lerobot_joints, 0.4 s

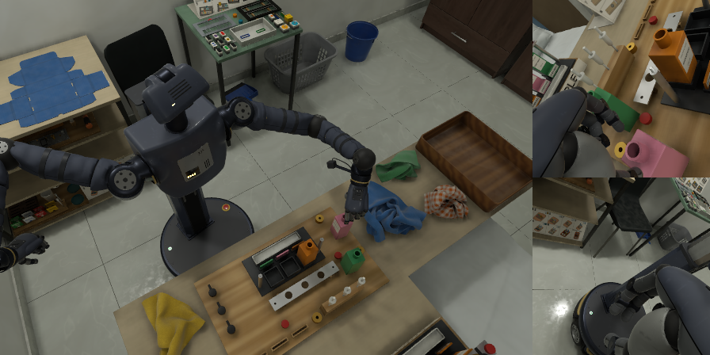R joints 59 141 -75 109 120 -113 -166, 30 -559 1020, 1 0 -100, -71 70 0, 20, tips 14 29 124, 23 65 125, 6 64 125, -10 40 66, -21 39 60. L joints 51 54 -29 92 84 -83 -27, 565 312 968, 1 1 -100, -63 78 0, 28, tips 15 -17 124, 15 -77 125, 6 -44 74, -10 -40 66, -21 -39 60. Torso joints 647. Base. Camera 787 -288 2056, -41 37 -83, 66 75 1
{"right_j1.pos": 59.0, "right_j2.pos": 141.0, "right_j3.pos": -75.5, "right_j4.pos": 109.0, "right_j5.pos": 119.8, "right_j6.pos": -112.8, "right_j7.pos": -165.8, "right_grip.pos": 21, "right_thumb_x.pos": 14.5, "right_thumb_y.pos": 29.3, "right_thumb_z.pos": 124.1, "right_index_x.pos": 23.4, "right_index_y.pos": 64.6, "right_index_z.pos": 125.4, "right_middle_x.pos": 5.8, "right_middle_y.pos": 63.8, "right_middle_z.pos": 124.9, "right_ring_x.pos": -9.8, "right_ring_y.pos": 40.5, "right_ring_z.pos": 66.0, "right_little_x.pos": -21.5, "right_little_y.pos": 38.8, "right_little_z.pos": 59.8, "left_j1.pos": 51.1, "left_j2.pos": 53.6, "left_j3.pos": -29.4, "left_j4.pos": 92.2, "left_j5.pos": 83.5, "left_j6.pos": -83.4, "left_j7.pos": -27.1, "left_grip.pos": 30, "left_thumb_x.pos": 14.9, "left_thumb_y.pos": -16.7, "left_thumb_z.pos": 124.4, "left_index_x.pos": 15.3, "left_index_y.pos": -76.7, "left_index_z.pos": 125.2, "left_middle_x.pos": 6.0, "left_middle_y.pos": -43.5, "left_middle_z.pos": 74.3, "left_ring_x.pos": -9.6, "left_ring_y.pos": -40.0, "left_ring_z.pos": 66.4, "left_little_x.pos": -21.5, "left_little_y.pos": -38.7, "left_little_z.pos": 59.9, "t1.pos": 647.4, "forward.pos": 0.0, "left.pos": 0.0, "turn_left.pos": 0.0}

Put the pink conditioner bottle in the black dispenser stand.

{"right_j1.pos": 59.0, "right_j2.pos": 141.0, "right_j3.pos": -75.5, "right_j4.pos": 109.0, "right_j5.pos": 119.8, "right_j6.pos": -112.8, "right_j7.pos": -165.8, "right_grip.pos": 21, "right_thumb_x.pos": 14.5, "right_thumb_y.pos": 29.3, "right_thumb_z.pos": 124.1, "right_index_x.pos": 23.4, "right_index_y.pos": 64.6, "right_index_z.pos": 125.4, "right_middle_x.pos": 5.8, "right_middle_y.pos": 63.8, "right_middle_z.pos": 124.9, "right_ring_x.pos": -9.8, "right_ring_y.pos": 40.5, "right_ring_z.pos": 66.0, "right_little_x.pos": -21.5, "right_little_y.pos": 38.8, "right_little_z.pos": 59.8, "left_j1.pos": 50.4, "left_j2.pos": 53.5, "left_j3.pos": -29.3, "left_j4.pos": 92.1, "left_j5.pos": 83.3, "left_j6.pos": -82.9, "left_j7.pos": -26.2, "left_grip.pos": 25, "left_thumb_x.pos": 14.9, "left_thumb_y.pos": -21.6, "left_thumb_z.pos": 124.4, "left_index_x.pos": 15.3, "left_index_y.pos": -72.8, "left_index_z.pos": 125.2, "left_middle_x.pos": 6.0, "left_middle_y.pos": -43.6, "left_middle_z.pos": 74.7, "left_ring_x.pos": -9.6, "left_ring_y.pos": -40.0, "left_ring_z.pos": 66.6, "left_little_x.pos": -21.3, "left_little_y.pos": -38.8, "left_little_z.pos": 60.3, "t1.pos": 647.4, "forward.pos": 0.0, "left.pos": 0.0, "turn_left.pos": 0.0}
